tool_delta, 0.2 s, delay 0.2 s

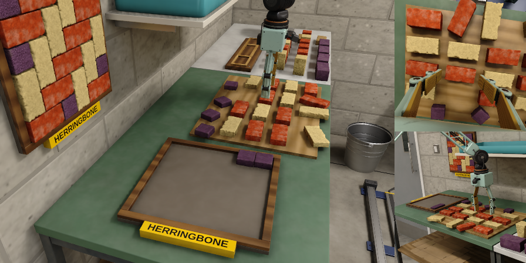R 287 554 1255, 0 100 0, -32 0 -95, 120. Base. Camera 622, 0 52 85, 100 -1 0

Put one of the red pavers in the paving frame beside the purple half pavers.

R500501521500500501500
